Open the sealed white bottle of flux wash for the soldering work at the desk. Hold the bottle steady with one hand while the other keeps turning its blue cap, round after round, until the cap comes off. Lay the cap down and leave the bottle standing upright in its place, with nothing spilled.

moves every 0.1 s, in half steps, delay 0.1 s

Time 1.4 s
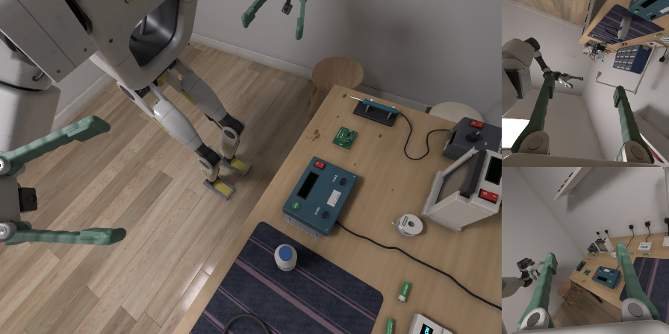C561 R448559281597510520515538409124e331604298 L499590390459519411591510460124e526616521

hold
R504508501 L501502498501500498500
R511520499497502500500 L502506494502502494500
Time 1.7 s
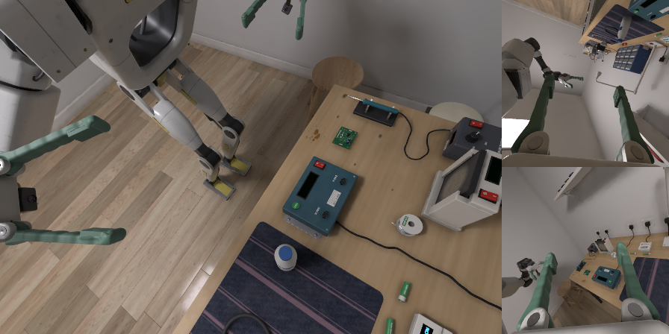C561 R448560281597510520515538409124e331605298 L499590390459520411591510460124e527616521

R520540499495506503500 L506512490505504488500
R528560498493510505500 L509516487505508483500
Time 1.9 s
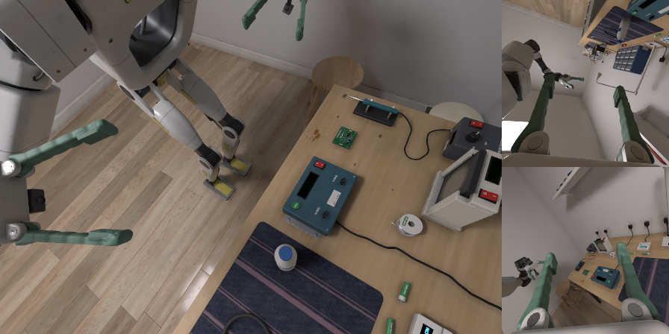C561 R450564281598511518513536408124e331606299 L499591389459523412591507459124e529614519

R535576499492512503500 L512520484507510477500
R540590500490512505500 L513524479510512474500
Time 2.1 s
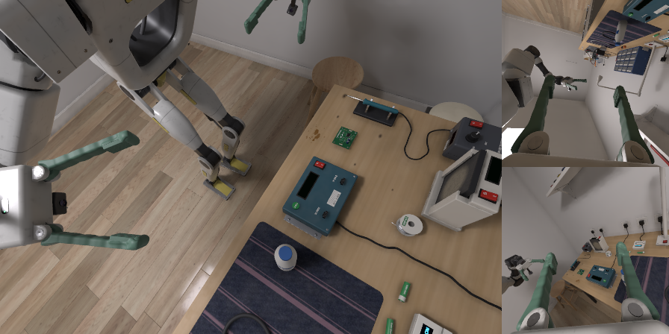C561 R454573281598513513508534406124e331610303 L500593387457528414590500456124e532612515

R540598500489512506500 L513526479511514472500
R537600500489512506500 L513526479512514471500
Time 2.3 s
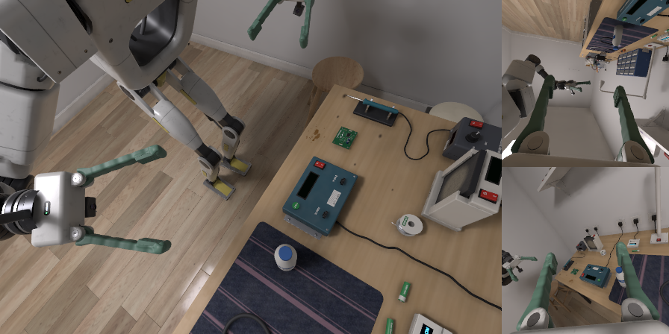C561 R459583281598516508504530405124e332614306 L502596385456536418587492451124e537609509

R531600501489512506500 L513524479512514471500e543456448
R528602501489512506500e516552551 L511524481512516474500e545446454
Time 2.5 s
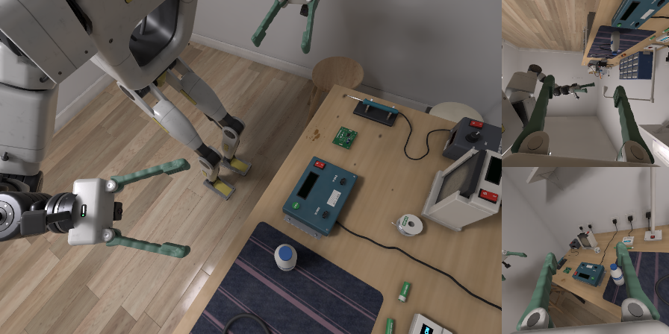C561 R463594281598518503499526403124e333619311 L503599383456544422582485445124e542605503

R525604498489512506500 L513526482512516474500e544438459
R523602498489512506500 L513524482512516474500e541436456
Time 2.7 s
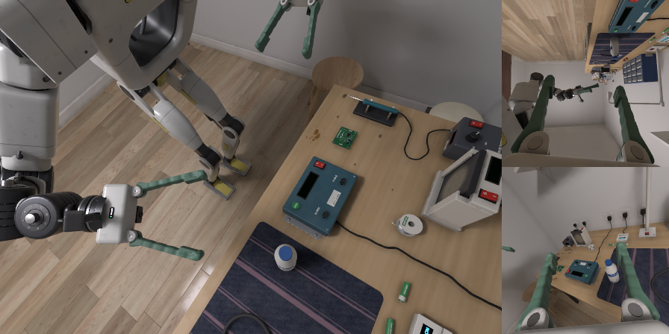C561 R466606280598520498494521403124e335625317 L504602380456552427577480439124e547598499

R518604497491512508500 L513522482512518474500e535436454
R515606498491512508500 L512522484512518474500e531436453
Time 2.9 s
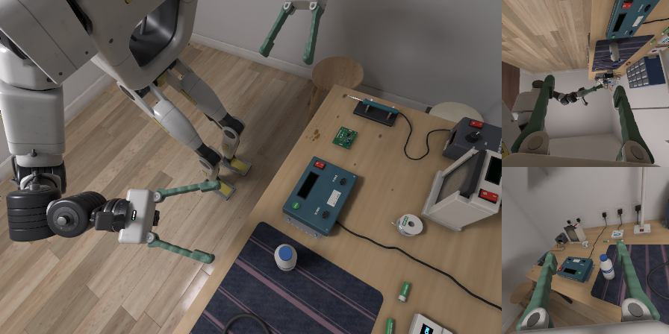C561 R468618280597522493489517402124e337630324 L506604378457560433570475433124e550591494

R515604495491512508500 L512524484514518475500e528434450
R514604493491512508500 L513524482513518476500e524434449
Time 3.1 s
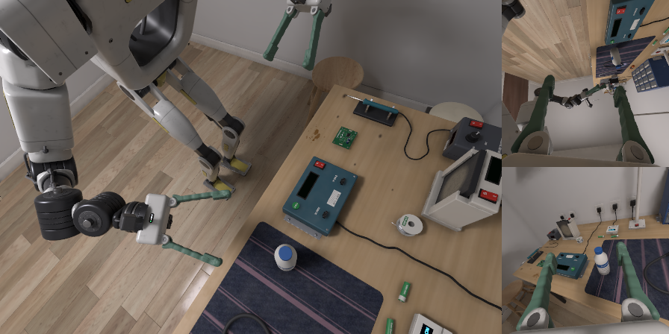C561 R470629280596525488484513402124e339634331 L507607377458567439563472427124e554584488

R516604490491510508500 L512520484511516478500e518438452
R516604488491510508500 L509518487511514481500e514440459
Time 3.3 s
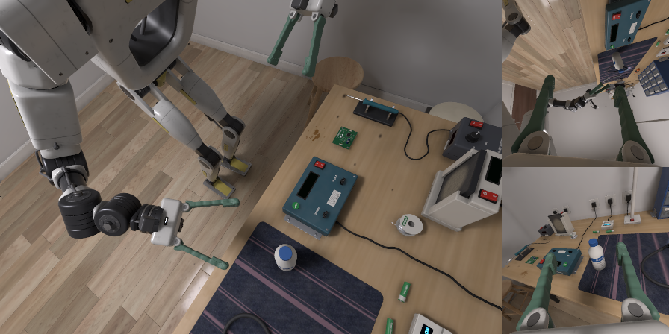C561 R471641279595527484480509402124e341638337 L509609375460573445555471422124e556577483

R519594485491512508500 L506512490509510484500e509450468
R520582483491510508500 L505508494506508490500e506466478
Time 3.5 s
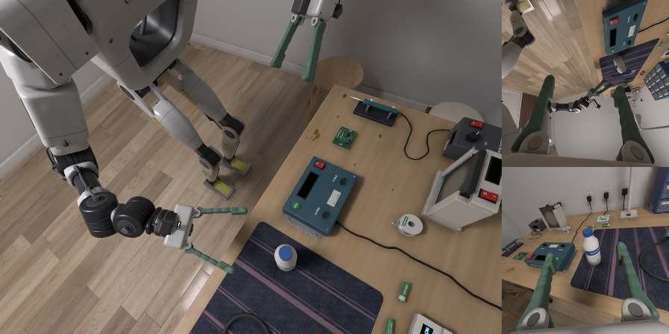C561 R473652277594528479476505403124e345641343 L509611373463578449550470419124e557571479

R517564483492508506500 L504506498502504494500e502480489
R513542485495508506500
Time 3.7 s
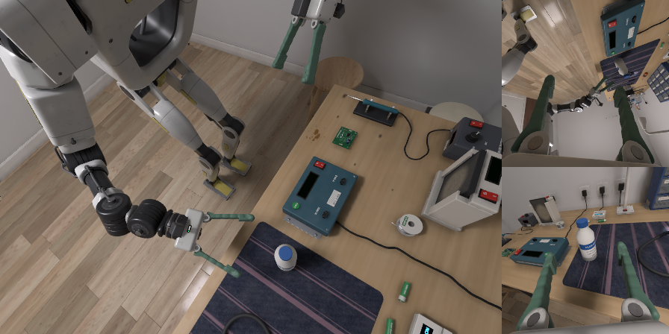C561 R475659275592530475474502404124e348643345 L510612373463579451547470417124e557569478

R509522492 L500500500500500500500
R503508497
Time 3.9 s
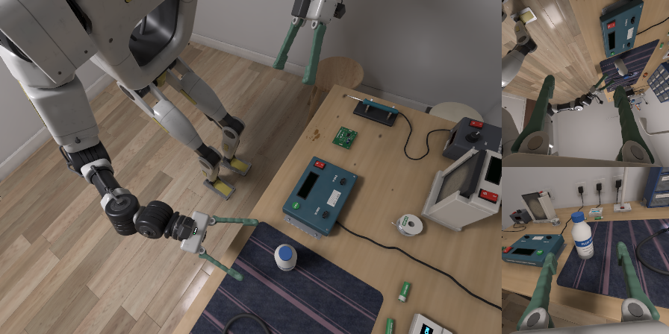C561 R477662274591531473472500404124e350643346 L510612373464579451547470417124e557569478

hold
hold
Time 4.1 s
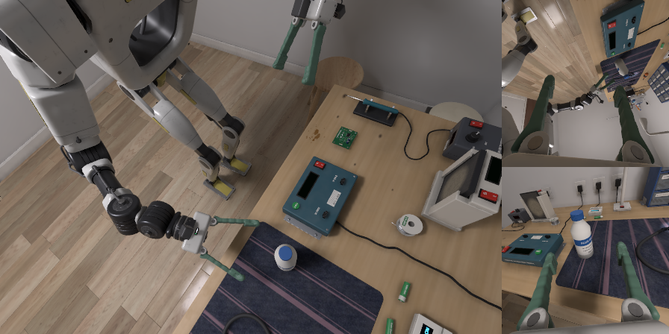C561 R477662274591531473472500404124e350643346 L510612373463579451547470417124e557569478

R503500500
R511504499
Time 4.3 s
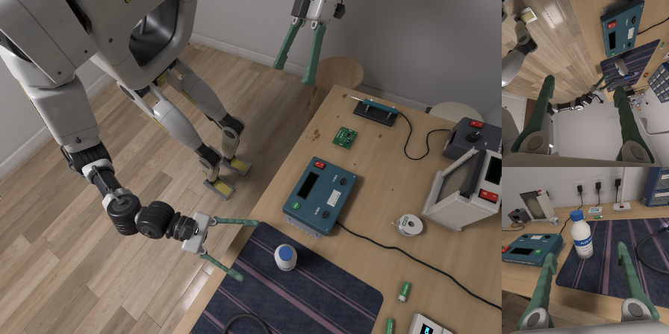C561 R477662274591531473471500404124e350643346 L510612373463579451547470417124e557569478

R521506497500500500494
R538510496
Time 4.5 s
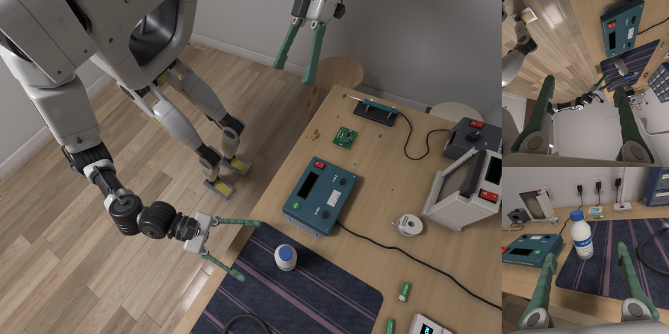C561 R479663273591531473471500404124e352644345 L510612373463579451547470417124e557569478

R552516492500500500481
R566520489
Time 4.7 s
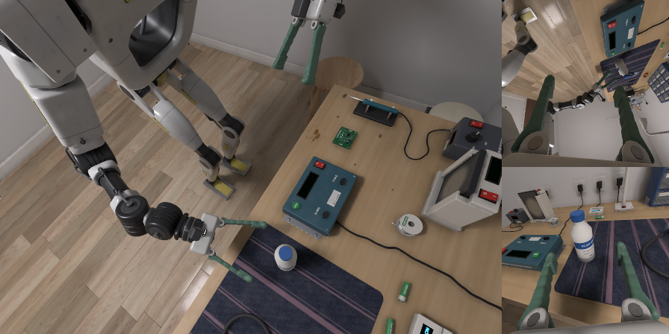C561 R485665273591531473472500404112e357645343 L510612373463579451547470417124e557569478

R571522485500500500481
R566522486e543500463
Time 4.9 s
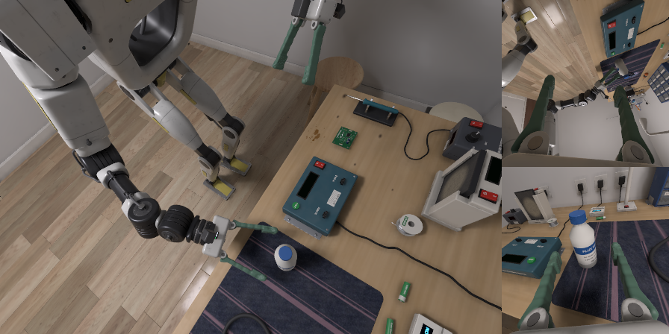C561 R493667271591531473472500404098e364646341 L510612373464579451547470417124e557569478

R552518487500500500482e525494456
R535512488e516494466
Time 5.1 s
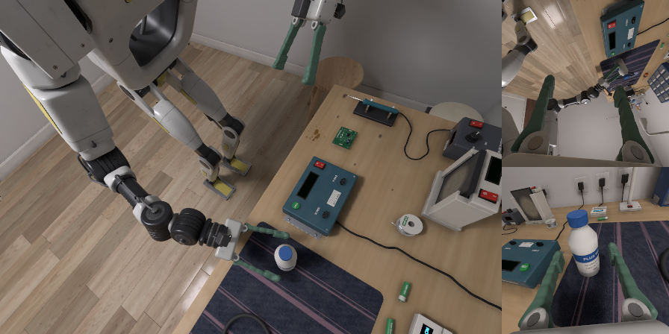C561 R499669269591530473472500404086e367645336 L510612373463579451547470417124e557569478

R522508493e511496478 L500498500
R513504498e505496488
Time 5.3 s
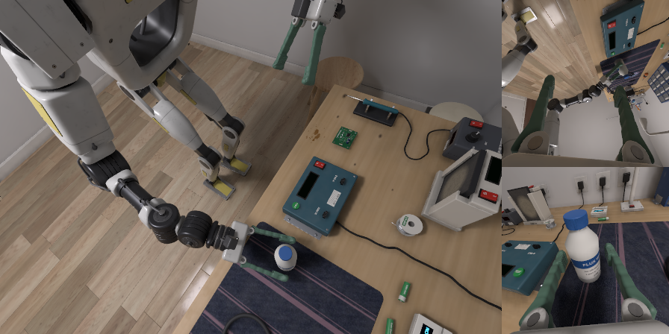C561 R502670269591530473472500404080e368645333 L510612373464579451547470417124e557569478

hold
hold
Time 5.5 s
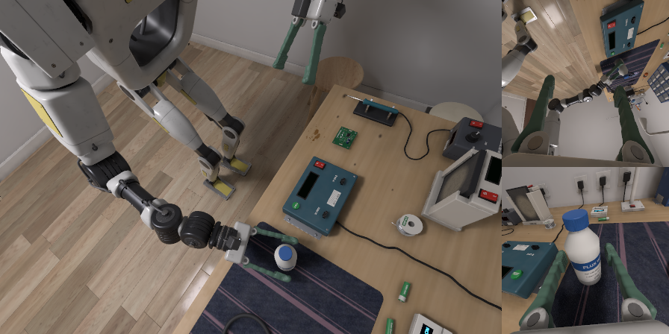C561 R502671269591531473472500404080e369645333 L510612373463579451547470417124e557569478

R498500499500500500467
hold
R500500500
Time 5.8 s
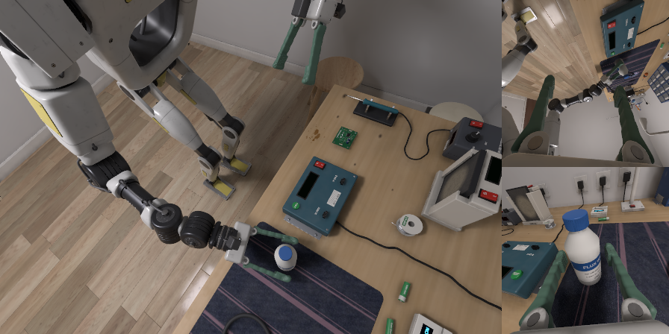C561 R502671268591531473472500404079e369644333 L510612373463579451547470417124e557569478

hold
hold
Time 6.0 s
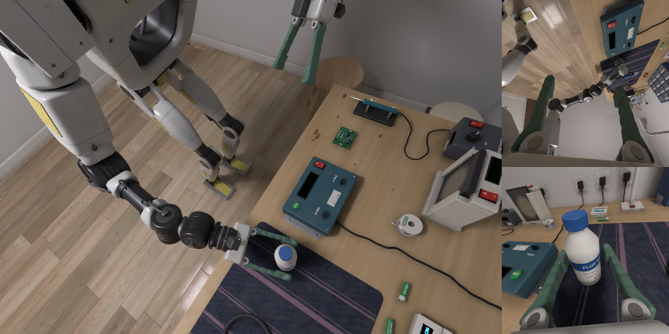C561 R502671268591531473472500404057e369645333 L510612373463579451547470417124e557569478

hold
R500498500500500500494
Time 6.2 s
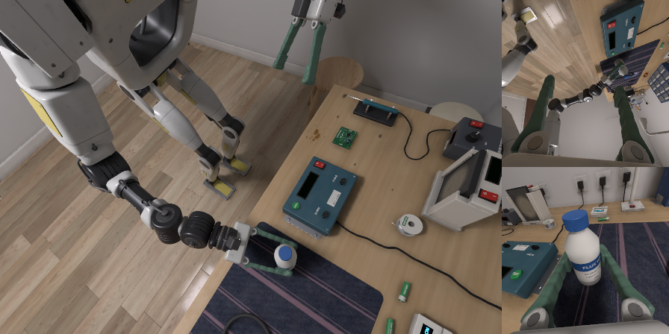C561 R502671269591531473472500404050e369645333 L510612373463579451547470417124e557569478

R500490500
R500476500
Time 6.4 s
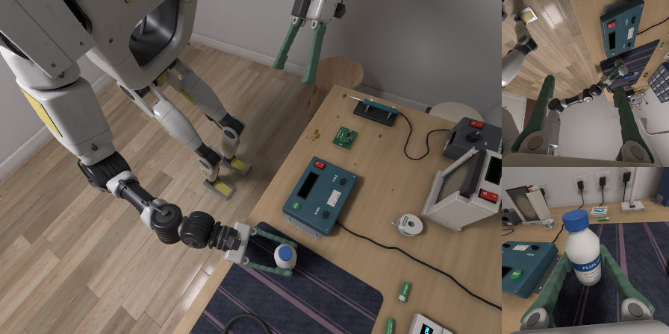C561 R502670269591531473472500404050e368644332 L510612373463579451547470417124e557569478

R500456500
R500440500
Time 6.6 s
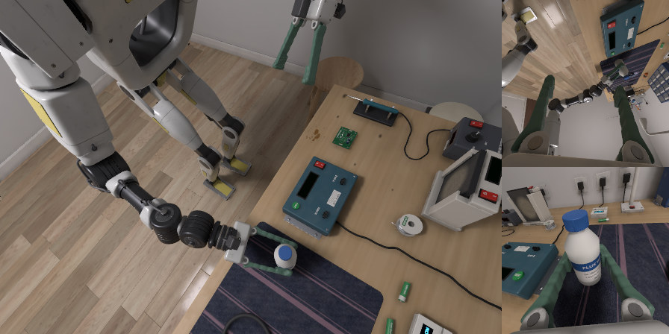C561 R502667269591531473472500404050e368644332 L510612373463579451547470417124e557569478

R500436500e498496487
R500438500500500500500e501496487
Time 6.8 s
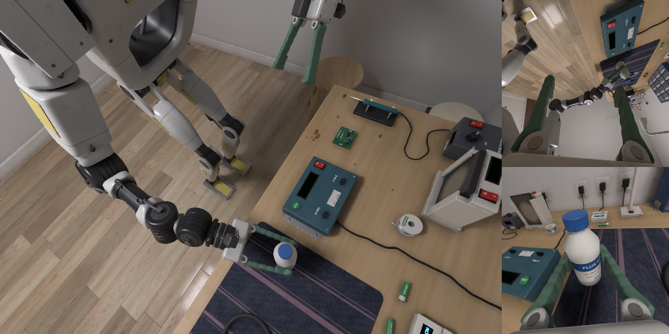C561 R502660269591531473472500404050e367644330 L510612373463579451547470417124e557569478

R500452500e499496489
R500468500
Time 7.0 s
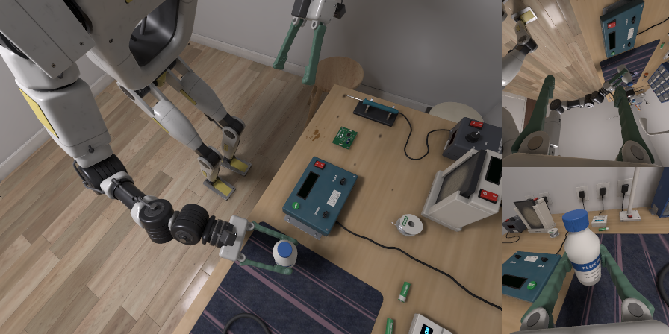C561 R502654269591531473471500404050e367643329 L510612373463579451547470417124e557569478

R500484500
hold
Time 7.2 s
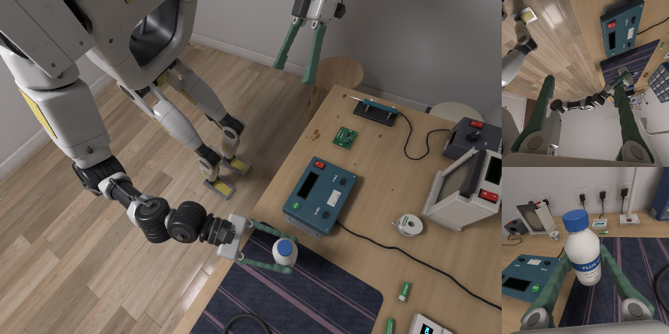C561 R502651269591531473471500404050e367643328 L510612373463579451547470417124e557569478

hold
hold
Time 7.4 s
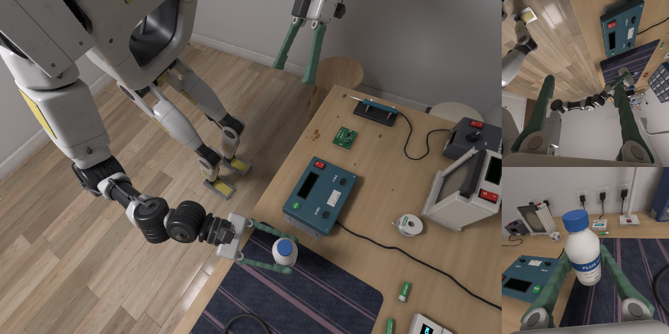C561 R502651269591531473472500404050e367643328 L510612373463579451547470417124e557569478

R502500513500498500500
R506500532500494500500
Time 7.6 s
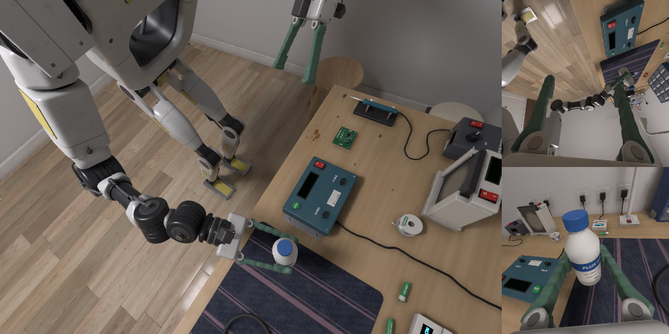C561 R502651269591531473472500404050e367643328 L510612373463579451547470417124e557569478

R511498555499490502500
R516498573500488503500e500506518
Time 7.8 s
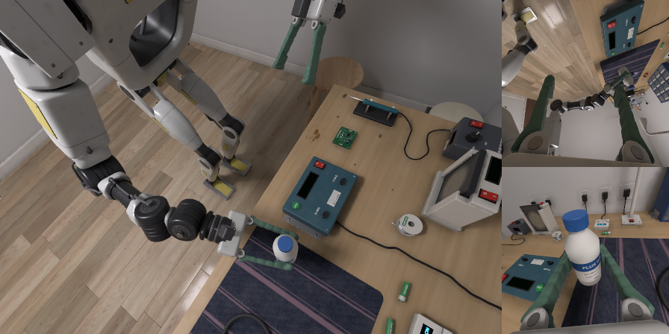C561 R503651273592531476474500403050e366643329 L510612373463579451547470417124e557569478

R520498589502484501500e503508524 L501504498503502497500
R522500602500482500500 L504508495504506493494e502476480
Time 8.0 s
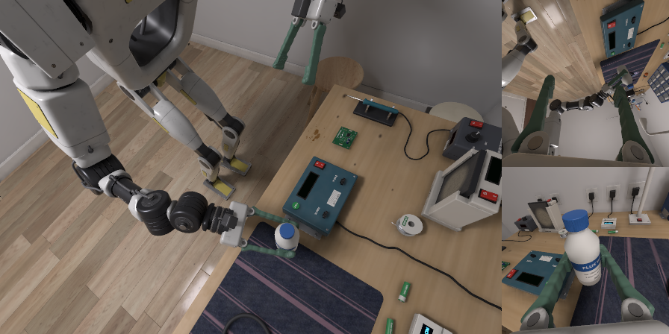C561 R505651282593532480479500402050e367644332 L510612373464579451547471417124e557569477

R521500603500482500500 L505510491508510488500e504454471
R523500605500482500500 L506514490510514482480e502440459
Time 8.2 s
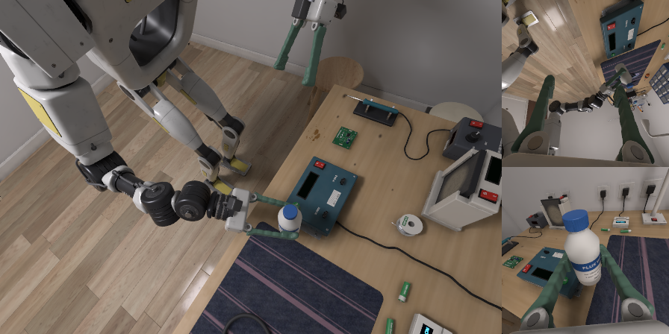C561 R508651294594532487486500401050e367645335 L510613372465582454544471415121e557564474

R523498605500480500500 L509518487513518479500e496434444
R521498603500480500500 L512520484517520478479e490432435
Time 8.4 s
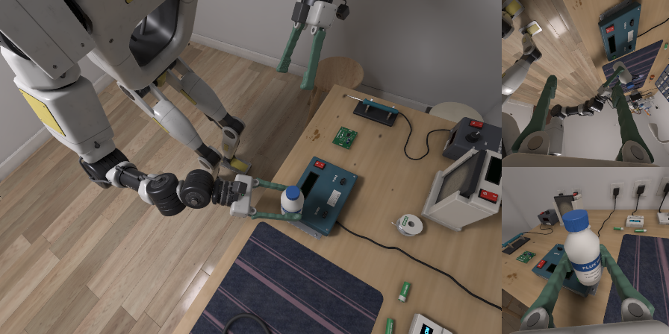C561 R510651305594532493493499400050e368646338 L511615371468586460536472411105e557557468

R521502603502480501500 L513522482517520478500e484432427
R523502605501482498500 L510522482517520478479e477432429
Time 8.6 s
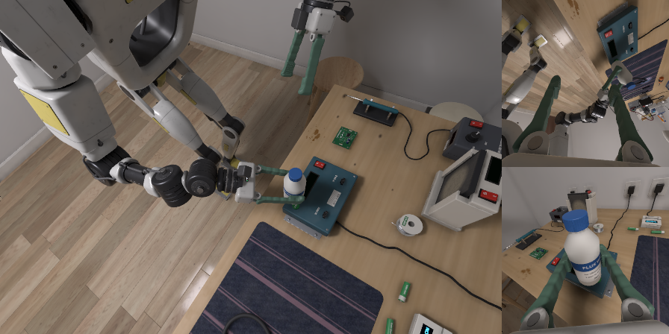C561 R513651317595532500500500400050e370647340 L513617369473591468527475407091e555549460

R523502605501482498500 L512522484518520476500e469434423
R520506605500480500500 L512522486518520476479e464436423
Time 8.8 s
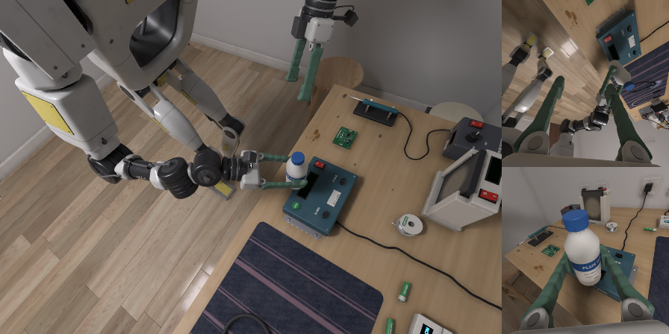C561 R515651329595532507507500400050e371648344 L514620367478595476517479404077e552542452

R520508605500480500500 L512524484518520476500e457440422
R522508602501482498500 L512522484517520478488e450444424
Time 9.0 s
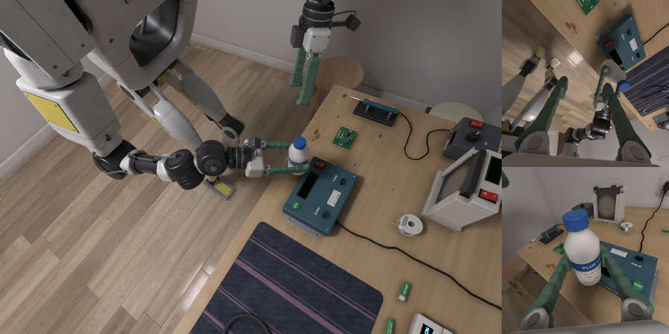C561 R518652340594532514515500401050e373649346 L515622365485598484508485401063e547535443

R519510594501484498500 L511520488517518480500e449450431
R515508580500486500500 L509514489514514483500e451456441
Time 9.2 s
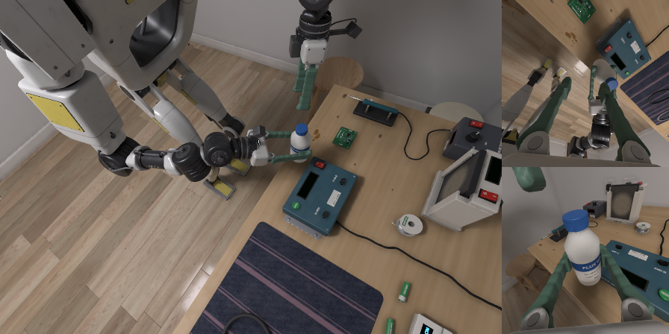C561 R520653352593531520521500402050e376649350 L517625364492599492499492400056e542530436

R510508559500488500500 L505514494511510488500e462474456
R507502538500492500500 L505508494507508492500e473482471
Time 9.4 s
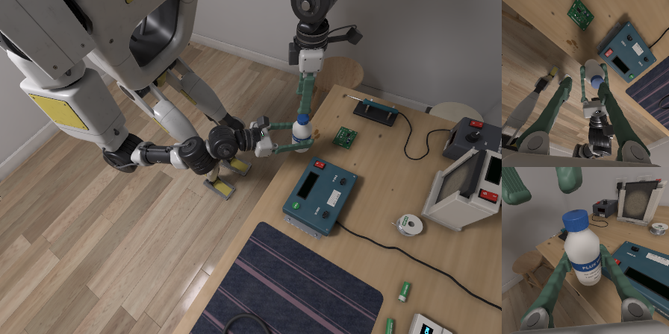C561 R522655360592531524526500403050e377650352 L517627363498600498494498400056e537526430

R504502520500496500500 L503506497e485492484
hold
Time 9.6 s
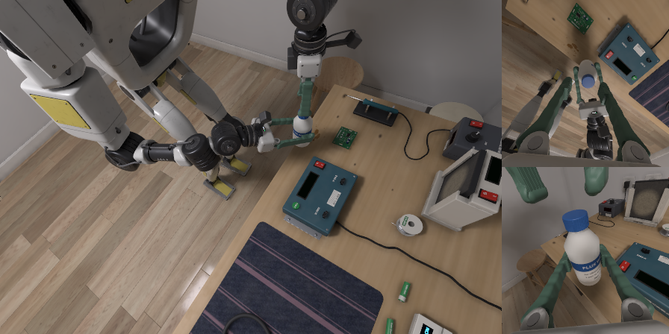C561 R522655363591531527528500404050e378650352 L518627362500600500491500400056e535525428

hold
hold
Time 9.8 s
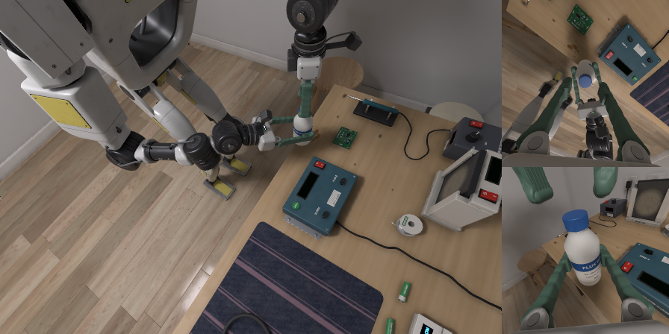C561 R522655363591531527528500404050e378650352 L518627362500600500491500400056e535525429

L500508500500500500497
L500518500500500500493e495498496
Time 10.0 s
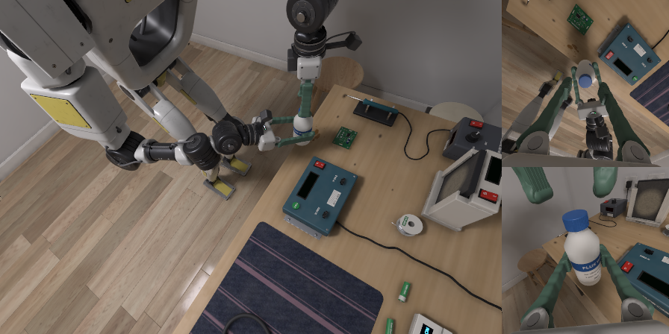C561 R522655363591531527528500404050e378650352 L518628362500600500491500400056e536526428

L500526500
L500528500500500500497
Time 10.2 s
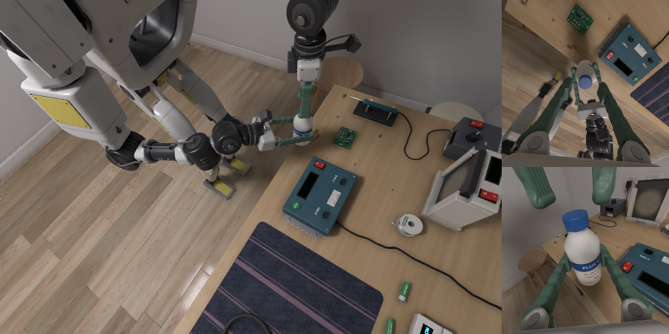C561 R522655363591531527528500404050e378650352 L518630362500600500491500400049e535526428

L500526500
L500520500
